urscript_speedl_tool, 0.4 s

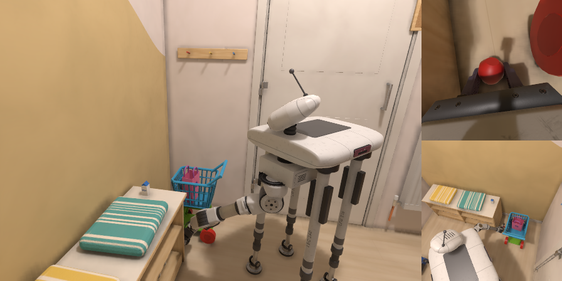R -213 1243 1341, -55 83 11, 19 0 98, 50. Camera 1259, 1 33 94, 100 -2 0

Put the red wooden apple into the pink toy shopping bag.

speedl(in_tool([0.001, 0.000, -0.070, 0.00, 0.00, 0.00]), a=5)
rq_move(167)
